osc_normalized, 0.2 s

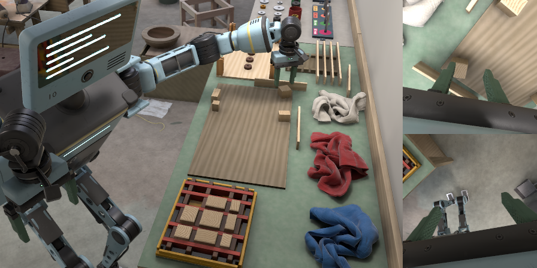R 414 -278 273, 0 0 -100, 0 -100 0, 110. L 423 733 92, 1 -2 -100, -61 -79 1, 51. Base. Camera 999 -546 930, -47 62 -62, 80 60 -1

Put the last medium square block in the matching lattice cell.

[0.000, 0.000, 0.000, 0.000, 0.000, 0.000, -1.00, -0.031, 0.136, -0.099, 0.007, -0.001, 0.022, 0.07, 0.000, 0.000, 0.000]
